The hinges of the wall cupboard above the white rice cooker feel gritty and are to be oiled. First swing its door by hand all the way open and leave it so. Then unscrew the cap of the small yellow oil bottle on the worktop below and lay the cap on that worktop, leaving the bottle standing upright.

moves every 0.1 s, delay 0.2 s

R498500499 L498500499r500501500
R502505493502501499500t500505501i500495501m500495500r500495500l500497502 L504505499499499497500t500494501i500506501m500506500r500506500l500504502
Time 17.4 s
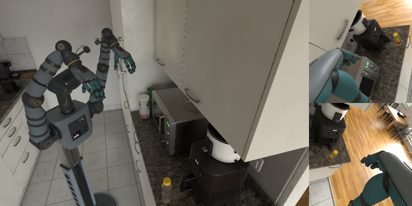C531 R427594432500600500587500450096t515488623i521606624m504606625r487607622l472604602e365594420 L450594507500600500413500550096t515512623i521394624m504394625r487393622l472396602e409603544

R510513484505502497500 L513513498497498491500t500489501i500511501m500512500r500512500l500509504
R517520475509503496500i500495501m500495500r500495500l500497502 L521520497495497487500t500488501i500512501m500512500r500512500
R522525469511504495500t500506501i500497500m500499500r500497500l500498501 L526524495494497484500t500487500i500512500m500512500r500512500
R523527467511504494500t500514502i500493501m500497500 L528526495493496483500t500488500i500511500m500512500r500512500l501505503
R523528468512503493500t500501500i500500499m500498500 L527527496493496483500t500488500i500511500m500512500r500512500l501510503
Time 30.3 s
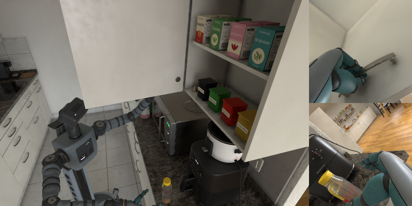C531 R493726389576514563564500423089t515494625i521599626m504599625r488600622l472600605e378703368 L499617503538462415516593466000t515455623i520447626m504450625r487450622l472443609e449709551

L497501507499504500500l500501500e503503496
L497501508499503500500e502503497
Le501501499
R498499502 Ll500502499
L497501508
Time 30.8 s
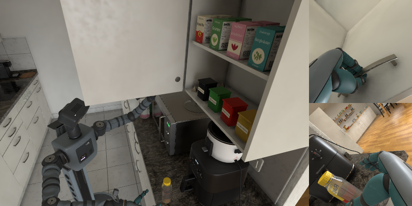C531 R493726388576514563564500423089t515494625i521599626m504599625r488600622l472600605e378703368 L498617505530461413513592464000t515455623i520447626m504450625r487451623l472443610e449708550

R499499503 Lr501506497
R501499505t500502500i500498500m500497500r500497500l500501500 Lt501491497i500510497m500502499r501504498l501501500
R513505514t500505500i500496500m500495500r500495500l500499501 L498501506t500497499i500504499m500501500r501501499
R526512523500500500500m500495500 L498501504499499500500t500501500i499500500m500499500r500499500l500499500
R533514529501500500500t500504500i500497500m500495500r500495500l501496502 Li499500499m500498500r500499500l500498500
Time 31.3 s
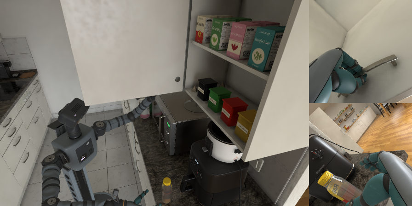C531 R493726389576514563564500423088t515495625i521599626m504598625r488599622l472601604e378703368 L498617505530461413513592464000t515455623i521446626m504451625r487451623l471444609e449708551

R533513530t500504500i500496500m500495500r500495500 L498501504499499500500t500501500i500499499m500497500r500498500l500497500
R530509528t500504500m500495500r500495500 Lt499502499i500498499m500497500r500499499l500497500
R526506524t500504500i500497500m500495500r500495500l500496502 L498500502t499505499i500494499m500493500r501496498l500495500
R521504518t500504500i500496500m500495500r500495500 Lt500514500i500490500m500488500r500487498l500492500
R516503514t500504500m500495500r500495500l500496502 L497500503t500520501i501486500m500485500r501483498l500489500
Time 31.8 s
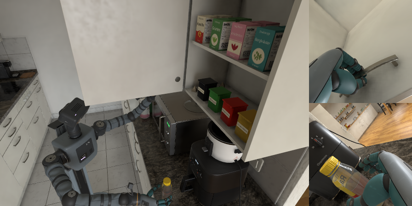C531 R510733403576514564564500423074t515502625i521592626m504590625r488591622l473597606e396709380 L498617506531461414513592463000t515459624i520444626m504448625r487446624l472441609e449709551

R510501509t500504500i500496500m500495500r500495500l500496502 L492503515t501521501i501484500m500484500r502477498l500485500
R505500506t500504500i500497500m500495500r500495500l500495501 L486507526502500499500t500519501i500483500m500482501r501486500l500482500
R501500503t500504500i500496500m500495500r500495500l500495501 L485510524508502500500t500514501i500486500m500484501r500487500l501485500
Rt500504500i500496500m500495500r500495500l500495500 L487512515515503500500t500508500i500492500
Rt500504500i500496500m500495500r500495500l500495500 L490513506518503500500t500503500
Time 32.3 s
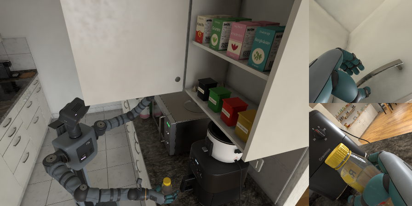C531 R519734410576514564564500423062t515508625i521587626m504582625r488583622l472589609e404712389 L496619513532461413514592464043t515483624i521424625m504426625r488422621l471422610e445709555

Rt500504500i500496500m500495500r500495500l500496500 L492515501518503501500
Rt500504500i500496500m500495500r500495500l500495500 L493519496519502503500
Rt500504500i500496500m500495500r500495500l500495500 L493524493518499503500
Rt500504500i500495500m500495500r500495500l500495500 L492531487516495504500
Rt500504500i500495500m500495500r500495500l500495500 L492538479514491505500e456485526
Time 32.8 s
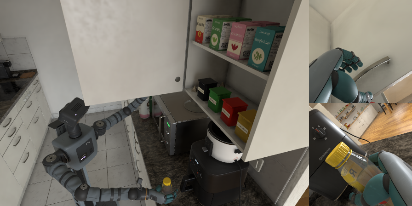C531 R520735410576514563564501423049t515514625i521581626m504575625r488575622l472582609e404713390 L491628516527491404511599494060t515491625i521416625m504416626r488415621l472413610e438703562

R497498500t500505500i500494500m500495500r500495500l500495500 L494542474509487506500e452485523
Rt500505500i500494500m500495500r500495500l500495500 L497545473505484506500e459494516
Rt500505500i500494500m500495500r500495500l500501500 L499547472504482507500e471503510
Rt500499500i500494500m500495500r500495500l500501500 L499545472504483507500
Ri500494500m500495500r500495500 L498535478503487505500
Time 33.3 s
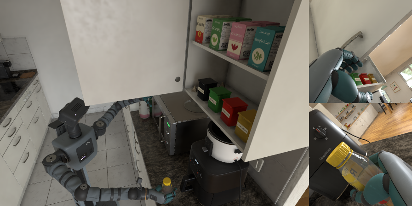C531 R519734411576514563564500423034t515520625i521572626m504567625r488567622l472574609e404713390 L490650505545514412499599516060t515491625i521416625m504416626r488415621l472413610e416697573

Ri500494500m500495500r500495500 L499526484502491503500
Ri500493500m500495500r500495500 L499521486502493503500
Rt500501500i500499500m500495500r500495500 L499520486503493503500
Rm500495500r500495500 L498521484504492504500
Rm500495500r500499500 L498524480504492505500
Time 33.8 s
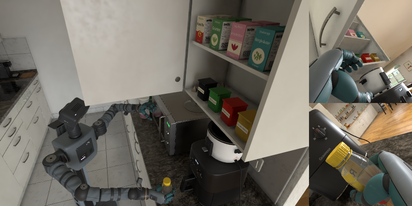C531 R520734411576514563564500423028t515518625i521564626m504559625r488559622l472575609e404713390 L491669495562523425485597518060t515491625i521416625m504416626r488415621l472413610e412706575

Rm500495500 L499526478505492506500e516516494
Rt501521496i500489497m500497498r500496498l500499500 L500526477507492507500e517501494
Rt503537488i499480493m500494495r500494498l500498500 L502529473509492509500
Rt505547479i499475489m501490493r501492497l500497500 L503527471511493511500
Rt504540482r501491496 L503522473513496512500
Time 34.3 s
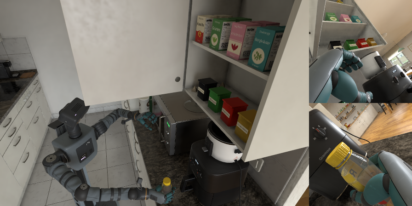C531 R520734411576514563564500423021t515521624i521563625m504552625r488558622l472575609e404713390 L492683485570536438472593524060t515491625i521416625m504416626r488415621l473413610e419714572

Rt503537484i500481492r501490496l501497500 L503516476514500513500
Ri500484494m499495497r501492496l501497500 L504509479514503513500
Ri498485495m499495498r501493497 L504504482514505512500
L504502483513506511500
L503501484512506512500
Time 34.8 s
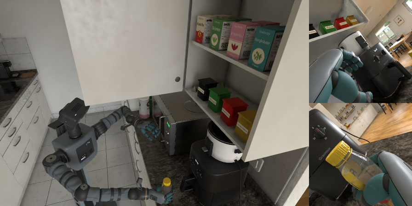C531 R520735411576514563564501423008t516528622i523555622m505548621r487556621l473573609e404713390 L494695471561565454451576543060t515491625i521416625m504416626r488415621l473413610e433703565

L503500484512506512500
Ri501482494m500495498r501494498l501498500 L504501483513507512500
L504501483513507512500
L503502483512506511500e515476472
L503502483512506511500
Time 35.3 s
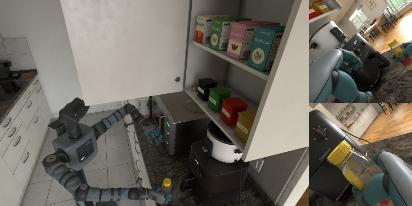C531 R520734410576514563564500423009t516528622i518558622m504548622r487555620l472572609e404713390 L496697462538586467443550566060t515491625i521416625m504416626r488415621l473413610e444692554

L504501484512506512500
L504502484512506511500
L503503485511505510500
Rt502537485m501496498l500498500 L503502486509505509500
L502501489508504507500
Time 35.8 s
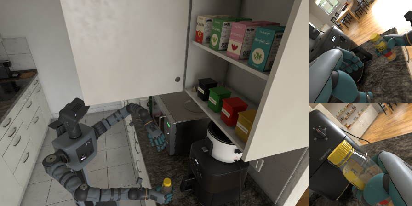C531 R520734410576514563564500423010t516528622i517558623m504548622r488555620l472571609e404712390 L498699454514598486445519581060t515491625i521416625m504416626r488415621l473413610e452680537

L501501491506503505500
L500501494504502504500
Rl501497499
hold
hold
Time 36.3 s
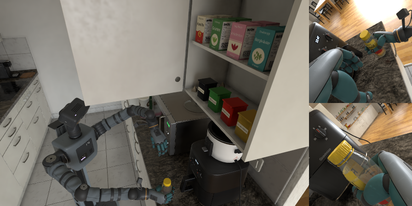C531 R520734410576514563564500423010t516528622i517558623m505548622r488555620l472571609e404712390 L500701449500600500449500586060t515491625i521416625m504416626r488415621l473413610e455676523

R497494502 L498499499500502499500
R497490504t502537485m500497499l500498500 L498499499500505499500
R495489511 L498499500500509500500
R491493521 L498500501500513500500
R489496528 L497500500500516500500
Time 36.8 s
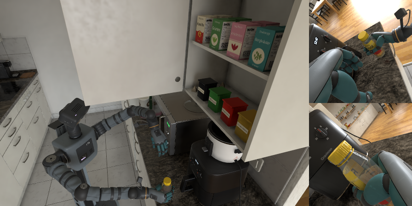C531 R520733411576514563564500423010t515528622i517558623m505548622r488554620l472570609e404710389 L500700449500600500452501588060t515491625i521416625m504416626r488415621l473413610e455677523

R488497532 L497500500500518500500
R487498536 L498500499500520500500
R486499538 L498500499500521500500
R486500537 L498499499500520499500
R487499536 L498500500501519499500
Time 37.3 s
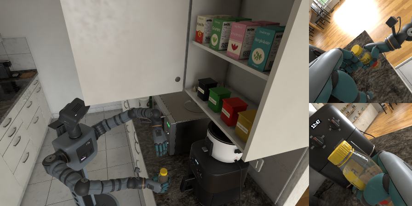C531 R515731427576514563564500423010t515528622i517558623m505549623r488554620l471570609e406703392 L500700449500600500482500598060t515491625i521416625m504416626r488415621l473413610e457679518

R488499534 L497500500501517500500
R489499531 L497500500500514500500
R490498527 L497502500500510500500
R491498523t502536485i503481493m500498499l501497500 L497504500500507500500
R493501518e504508507 L497506500
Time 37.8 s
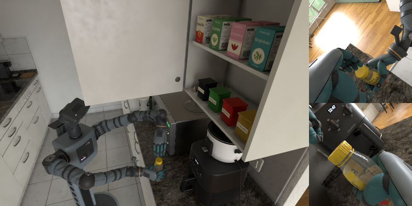C531 R509732446576514563564500423010t515528622i517558623m505549623r488554620l471570609e409700398 L500700449500600500516500599060t515491625i521416625m504416626r488415621l473413610e458680506

R495504513i501482494l500497500e503511505 L497508500
R496506507i498488496l499497500e503512504 L497509500
R497506502e501512500 L497507500
Ri499485495l499496500 L497504500
hold
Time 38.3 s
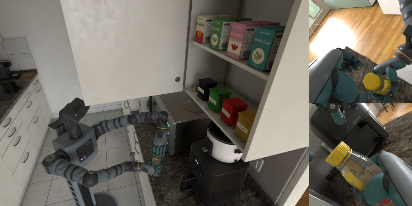C531 R506733456576514563564500423010t514528622i521557623m504549623r488555620l473570609e411703402 L500704449500600500522500598060t515491625i521416625m504416626r488415621l473413610e459681505

hold
hold
hold
hold
R498500499 L496500500
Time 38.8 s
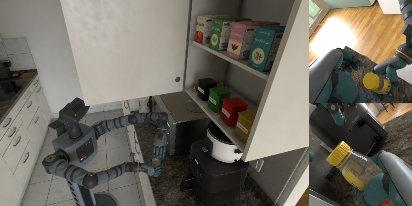C531 R506734455576513563564500423010t515528621i521558623m504549623r488555620l472570609e411705401 L500705449500600500522500598060t515491625i521416625m504416626r488415621l473413610e459682506

hold
L496500500
hold
Rt503536486m500499500
L497501500t500497500i500502500m500503500r500503501l500502500
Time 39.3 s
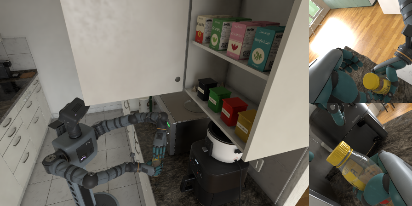C531 R506734455576513563564500423010t515528621i521558623m504549623r488555620l472570609e411705401 L500705449500600500522500598060t515491625i521416625m504416626r488415621l473413610e459682507

L497507501t500494500i500505500m500505500r500505501l500504500
L497513501m500505500r500505500e502503505
L498514501t500496500i500505500m500505500r500505500l500503500e501505505
L497511501t500496500i500505500m500505500r500505500l500503500
L497510501t500496500i500505500m500506500r500505500l500503500
